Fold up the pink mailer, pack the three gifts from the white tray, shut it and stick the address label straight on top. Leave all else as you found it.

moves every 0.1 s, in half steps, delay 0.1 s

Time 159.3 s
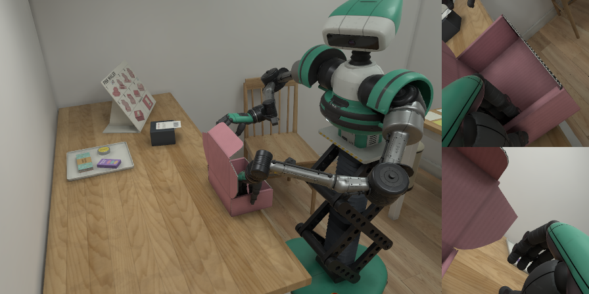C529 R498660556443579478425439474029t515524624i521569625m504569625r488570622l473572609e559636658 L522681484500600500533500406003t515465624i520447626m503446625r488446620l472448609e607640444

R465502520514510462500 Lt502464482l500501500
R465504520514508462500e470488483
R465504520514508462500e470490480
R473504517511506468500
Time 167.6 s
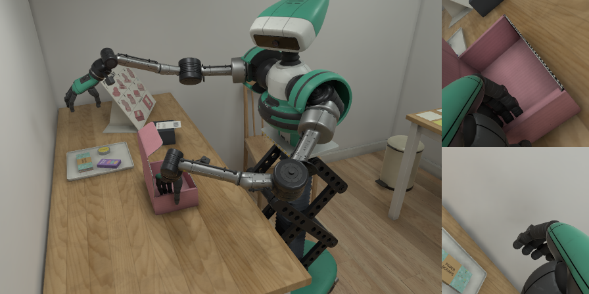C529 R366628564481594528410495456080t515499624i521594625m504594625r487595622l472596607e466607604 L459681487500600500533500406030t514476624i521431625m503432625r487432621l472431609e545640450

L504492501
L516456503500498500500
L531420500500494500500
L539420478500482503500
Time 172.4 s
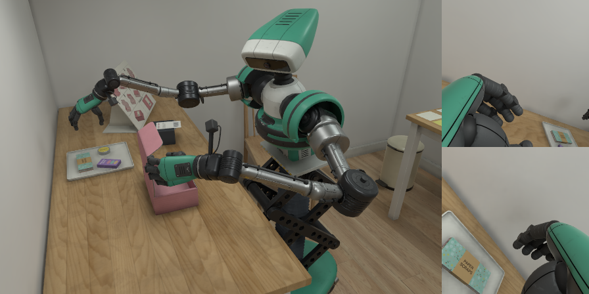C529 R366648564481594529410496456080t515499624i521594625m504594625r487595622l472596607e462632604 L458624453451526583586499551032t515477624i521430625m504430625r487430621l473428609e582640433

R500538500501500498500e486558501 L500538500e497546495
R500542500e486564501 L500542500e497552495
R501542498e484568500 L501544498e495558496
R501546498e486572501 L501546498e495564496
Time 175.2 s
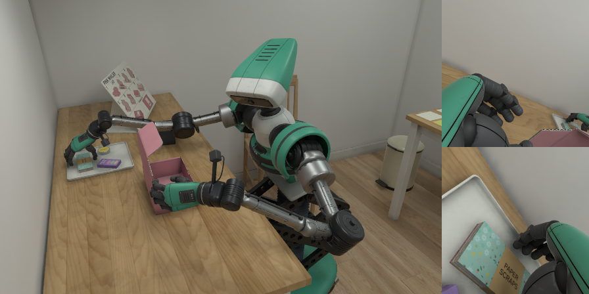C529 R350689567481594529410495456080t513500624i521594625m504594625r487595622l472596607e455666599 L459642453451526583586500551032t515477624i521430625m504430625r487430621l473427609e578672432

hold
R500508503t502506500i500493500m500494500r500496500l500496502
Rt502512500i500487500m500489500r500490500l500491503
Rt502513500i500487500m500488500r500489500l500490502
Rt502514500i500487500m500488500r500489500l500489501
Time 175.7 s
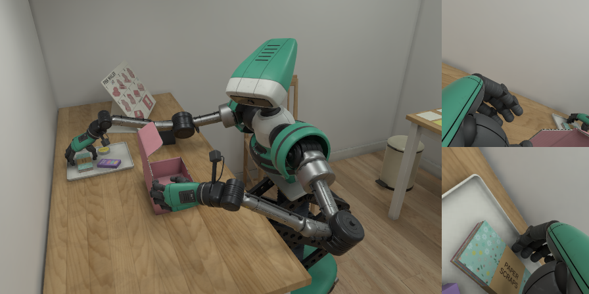C529 R350689567481594529410495456067t513504624i521586625m504586625r487588622l472589609e455666599 L459642453451526583586500551032t515477624i521430625m504430625r487430621l473427609e578672432

Rt502512500i500495500m500495500r500490500
Rt502505500i500495500m500495500r500495500l500496500
Rt502507500m500498500r500495500l500495500
Rt503524497i500487499m501494499
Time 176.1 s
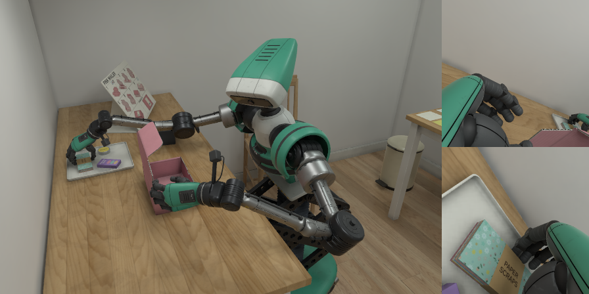C529 R350689567481594528410495456054t513510624i521580625m504580625r487578622l472580609e455666599 L459642453451526583586500551032t515477624i521430625m504430625r487430621l473427609e578672432

Rt505539491i500480496m501490497
Rt505542488i500477495m500488496
R504488501t506542487i499475494m500484496r500499499l500499500
R511448499i499474494r500497499l500497500
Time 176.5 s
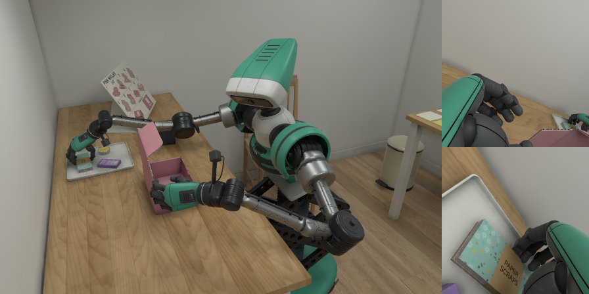C529 R350689567481594528410495456051t513514624i521580625m504580625r487575622l472576609e455666599 L459642453451526583586500551032t515477624i521430625m504430625r487430621l473427609e578672432

R525412498r500497500
R545398496t504539489i500475495
R558406496t503535491i500478496m501486497
R561408496t502531493i500480497m500487498
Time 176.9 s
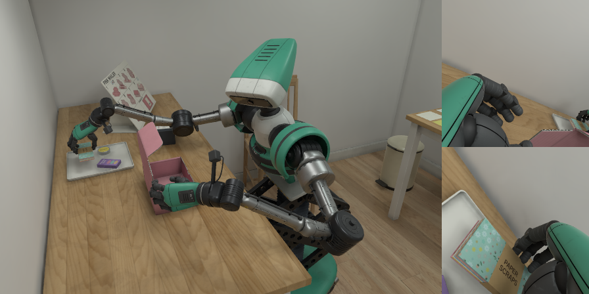C529 R356673567480594528411495456051t515514624i521580625m504580625r487572622l472574609e454664601 L459642453451526583586500551032t515477624i521430625m504430625r487430621l473427609e578672432

R560410493t501526495i499483498m500489498
R560408493501500498500t501523496i499484498
R549428497t501521497i499486498m500490498
R527460499t501521497m500491498
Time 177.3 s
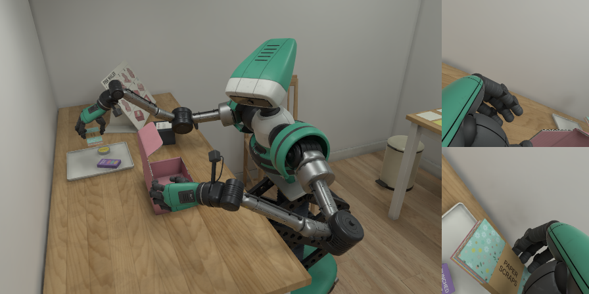C529 R368656566480594529411495456051t514513624i521579626m504579626r487572622l472574609e454662603 L459642453451526583586500551032t515477624i521430625m504430625r487430621l473427609e578672432

Rt501527495i500483497m500490498
Rt502534492i500480496m501488497
Rt503538490i500478495m501487497
hold
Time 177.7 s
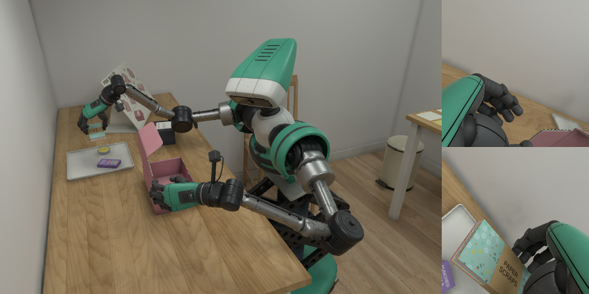C529 R370653566481594529410495456051t513513624i522579626m504579626r487572622l472574609e453660603 L459642453451526583586500551032t515477624i521430625m504430625r487430621l473427609e578672432

hold
R503494500t503536491i499479496 L502494501
R503482500t503533492i499481496m500488497e504484501 L503482500e495498503
R504464501499500502500t503530493i499482496e511466499 L504466501e491490508
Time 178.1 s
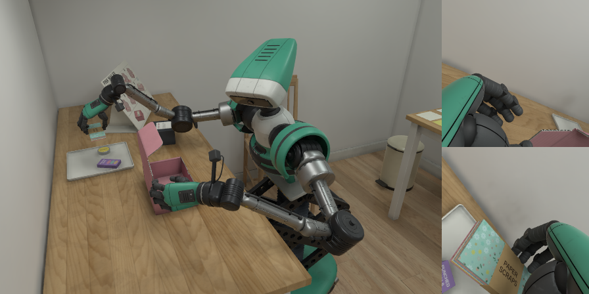C529 R370652566481594529410495456051t513513624i522579626m505579626r487572622l472574609e453660603 L459642453451526583586500551032t515477624i521430625m504430625r487430621l473427609e578672432

R503446503t503528494i499484497m500489497e517448496 L506452502499500502500e491476511
R505442504499500502500t503526495e518440491 L505446504e491466511
R504444501i499485498m500490498e518438491 L503446503e489464509
R500452500e518442491 L500452500e492462509
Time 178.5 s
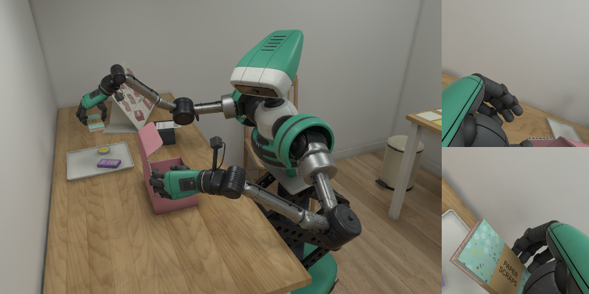C529 R371642566480594528411494456051t514513624i522579625m505579625r487572622l472574609e456650602 L460632454451526583586501551032t515477624i521430625m504430625r487430621l473427609e576668433

R498458499e516444493 L498458499e495464509
R500458500t502529494i499482497m500489497e515446494 L500458500e495464509
R502458501t502531493i499481496m500488497e517448496 L500458500e497464510
R502458501t502532493e517446496 L500460500e497462510
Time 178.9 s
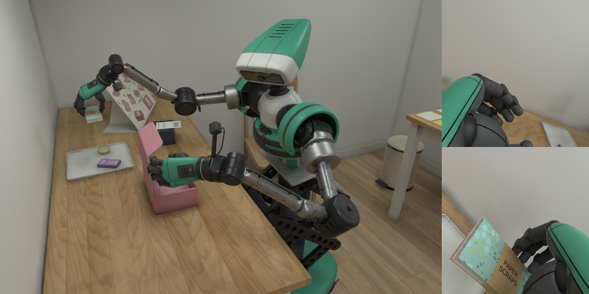C529 R371632566480594528411494456051t514513624i521579626m504579626r487572622l472574609e459638600 L460622453451526583586501551032t515477624i521430625m504430625r487430621l473427609e575660435

R500458500i499480496e515444494 L499458502e497460510
R498458499e515444494 L499460502e497462510
R498460499e515446494 L500460500e497464510
R500460500e514446493 L500460500e497464510
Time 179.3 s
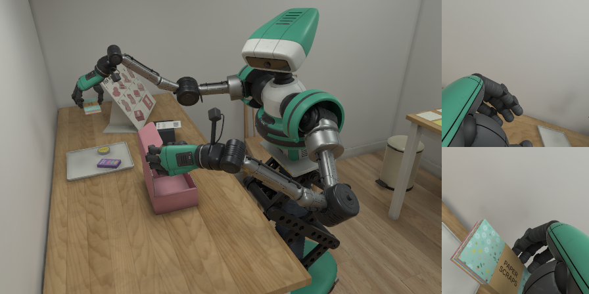C529 R371624566480594528411495456051t514513624i521579625m504579626r487572622l472574609e462627599 L460614453451526583586501551032t515477624i521430625m504430625r487430621l473427609e574652437

R500460500e514446493 L500462500e494464510
R500460500e515444492 L497460500e494464510
R497464500e515444492 L497462500e493464512
R497472500e514450493 L498470499e497466513
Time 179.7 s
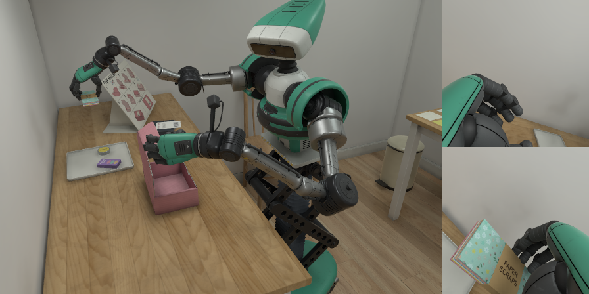C529 R371616566480594528411495456051t514513624i521579625m504579626r487572622l472574609e465616597 L459606453451526583586501551032t515477624i521430625m504430625r487430621l473427609e573645439

R498486499t503531493i499481496e509468495 L500484500501500498500e498480512
R500496500e504488495 L498496499e496496507
R500502500501500498500 L498502499e496504502
Le497502497
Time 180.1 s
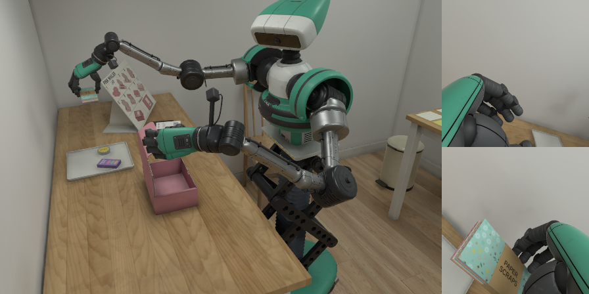C529 R370614566481594528411495456051t514513624i521579625m504579626r487572622l472574609e467609596 L459604453451526583586500551032t515477624i521430625m504430625r487430621l473427609e572641442

L500496500
hold
R504496501
R527516505
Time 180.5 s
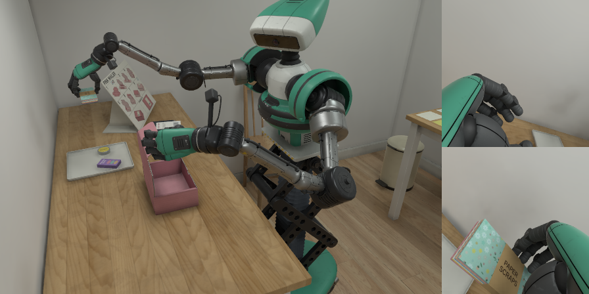C529 R370614566481594529411496455051t514513624i521579625m504579626r487572622l472574609e467609596 L459604453451526583586500551032t515477624i521430625m504430625r487430621l473427609e572641441

R558540509500502500500
R579560514500504500500
R591566516500504500500
R595568517500504500500
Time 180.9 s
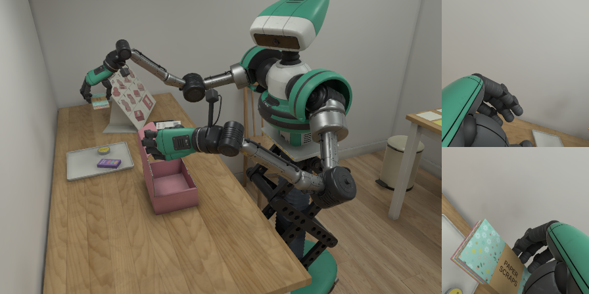C529 R381622568480594529410494457051t514513624i521579625m504579626r487572622l472574609e468624602 L459604453451526583586500551032t515477624i521430625m504430625r487430621l473427609e572641441

R598570517500504497500
R598570517500504497500
R597570519500506497500
R595568517
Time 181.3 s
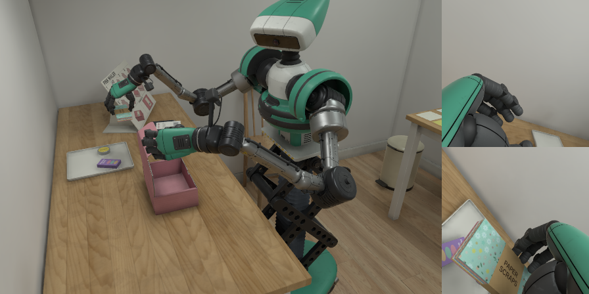C529 R401637571480594529409493459051t514513624i521579625m504579626r487572622l472574609e476644612 L459603453451526583586500551032t515477624i521430625m504430625r487430621l473427609e572641441

R595570517503504497500
R596570516503504497500
R597570519500506497500
R598568511
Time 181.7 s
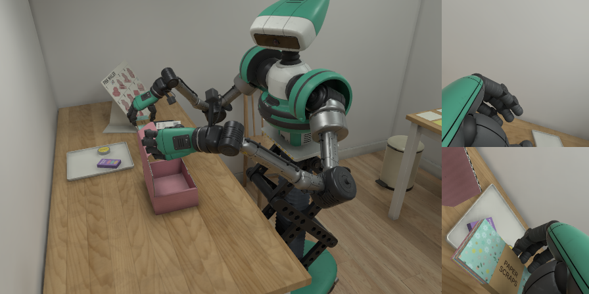C529 R419650575481594530408494462051t514513624i521579625m504579626r487572622l472574609e488658621 L459603453451526583586500551032t515477624i521430625m504430625r487430621l473427609e572641441

R595566502500504497500
R586552473501504498500
R567532433
R551514402t502531493i500481497
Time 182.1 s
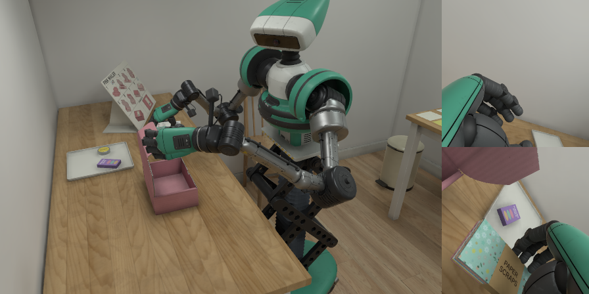C529 R437662572482594530407494465051t514513624i521579625m504579626r487572622l472574609e502667627 L459603453451526583586500551032t515477624i521430625m504430625r487430621l473427609e572641441

R539506389
R535502386
R534502388e483492415
R536502389
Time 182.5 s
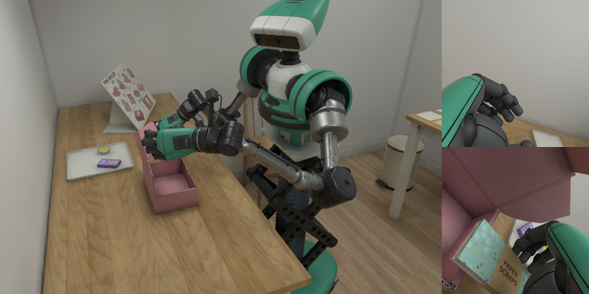C529 R445664550483594531407495465051t514513624i522579626m504579626r487572622l472574609e500668612 L459603453451526583586500551032t515477624i521430625m504430625r487430621l473427609e572641441

R536500389
R534502388
R529506388
R506524403e501480433
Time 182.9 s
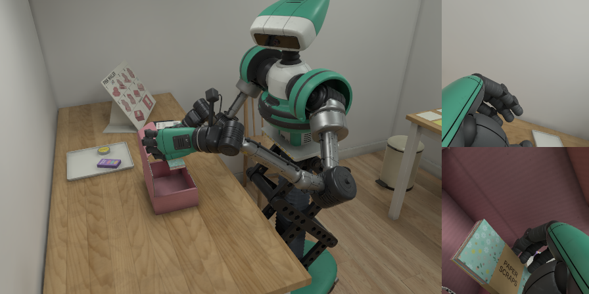C529 R452665527483594531406495465051t514513624i522579626m504579626r487572622l472574609e498665594 L459603453451526583586500551032t515477624i521430625m504430625r487430621l473427609e572641441

R472550427e484476469
R457578458e486490498
R466600485e503508518
R486594498497500500500e516520521
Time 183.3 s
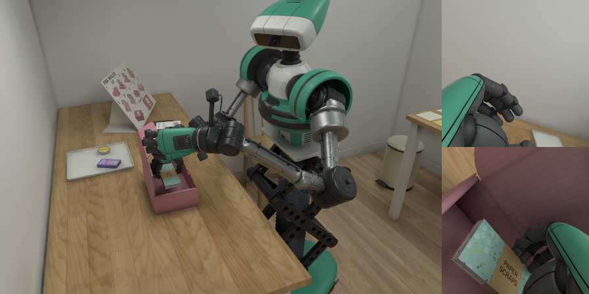C529 R448676514483593531407495465051t514513624i522579626m504579626r487572622l472574609e497661585 L459603453451526583586500551032t515477624i521430625m504430625r487430621l473427609e572641441

R497562503e514516517
R500534503e507510511
R500524500
R499516502
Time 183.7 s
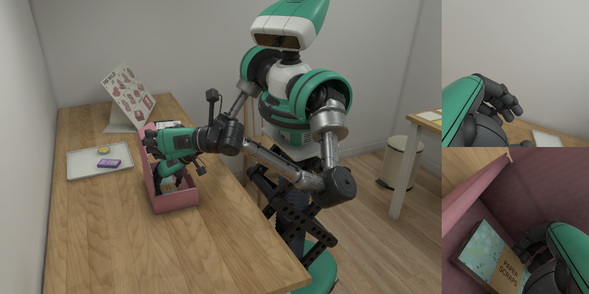C529 R447688514483594531406495465051t514513624i522579626m504579626r487572622l472574609e499664588 L459603453451526583586500551032t515477624i521430625m504430625r487430621l473427609e572641441

R499508502
hold
hold
Rt501515498i500491499m500494499
Rt500499500i500499500m500499500
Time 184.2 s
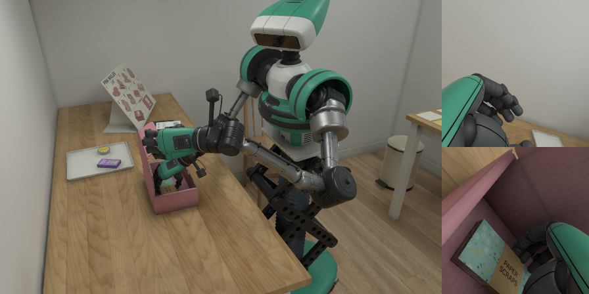C529 R447689514483594530407495465051t513513624i522579626m504579626r487572622l472574609e500664589 L459603453451526583586500551032t515477624i521430625m504430625r487430621l473427609e572641441

Ri500501500m500501500r500501500l500501500
Rt500499500i500502500m500502500r500502500l500502500
Rt500499500i500503500m500502500r500503500l500503500
Rt500498500i500503500m500503500r500504500l500504500
Rt501492500i500509500m500508500r500512500l500513500
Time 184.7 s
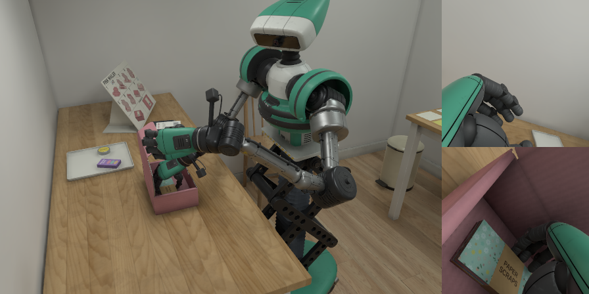C529 R447689514483594530407495465056t513510624i522581626m504582626r487573622l472575609e500664589 L459603453451526583586500551032t515477624i521430625m504430625r487430621l473427609e572641441

Rt502490500i499511500r500515500
Rt503491500i499507500l501508499
Ri499500500l500504499
R500494500t504496500i500497500
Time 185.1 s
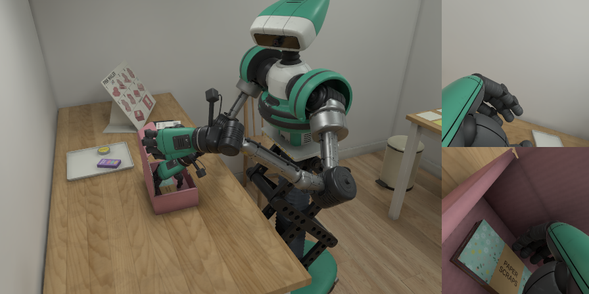C529 R447689514483594530407495465071t513504624i521592626m504589626r487588622l473589609e500664589 L459603453451526583586500551032t515477624i521430625m504430625r487430621l473427609e572641441

R500480500t502506500i500499500m500499499
R497466500t501515500i500497500m500497499
R497458500t500524499i500493500m500494499
R502444501t499496500i500500499m500502500
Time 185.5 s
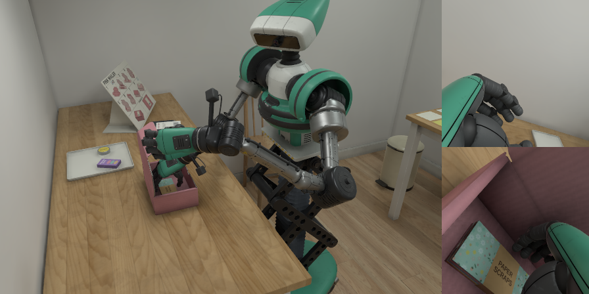C529 R447686514483594530407495465065t516508624i521589626m504587625r487589622l472591608e499664588 L459603453451526583586500551032t515477624i521430625m504430625r487430621l473427609e572641441

R510420503
R522406514i500504500
R540412531
R535436558
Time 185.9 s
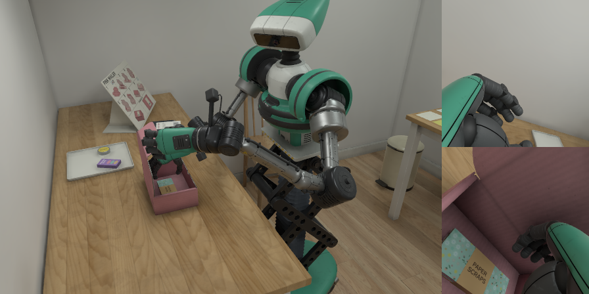C529 R448672515483594530407494465068t515506624i521589625m504589625r487590622l472591608e497661586 L459603453451526583586500551032t515477624i521430625m504430625r487430621l473427609e572641441

R510462584
R483484604e488512579
R471494609
R468496609
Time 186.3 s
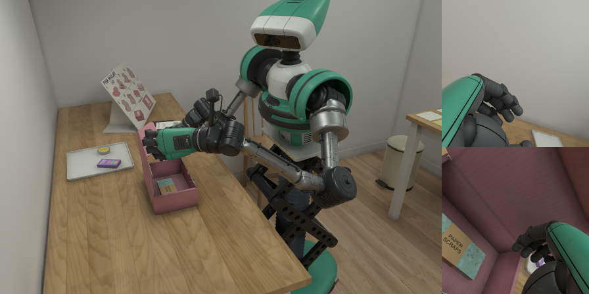C529 R451662530483594530407494465070t514504624i521589626m504589625r487590622l472591608e495663596 L459603453451526583586500551032t515477624i521430625m504430625r487430621l473427609e572641441

R468496606
R468496606
R468496606
R465496607
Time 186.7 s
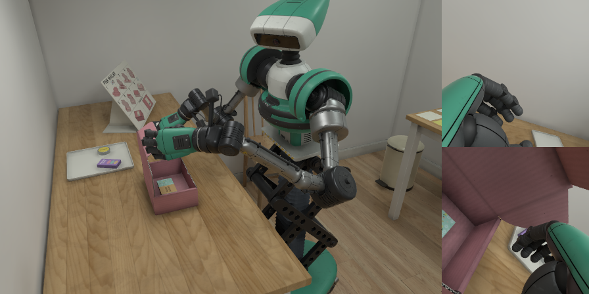C529 R445662552483594530407494465070t514504624i521589626m504589625r487590622l472591608e496665613 L459603453451526583586500551032t515477624i521430625m504430625r487430621l473427609e572641442

R462494604501498498500
R455496588501490498500
R443498559500476500500
R437502528500466500500
